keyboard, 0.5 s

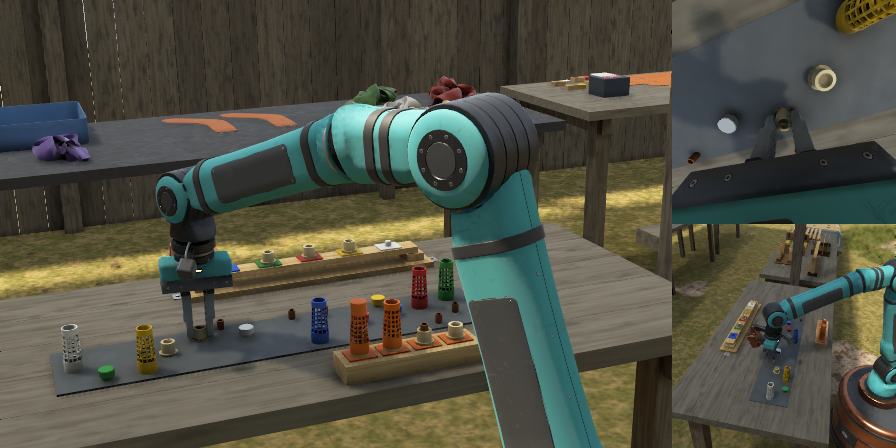R -238 611 1429, 0 100 0, -97 0 -24, 21. Camera 634, -1 30 96, 100 3 0

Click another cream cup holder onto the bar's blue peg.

> d6 r53 w72 x21
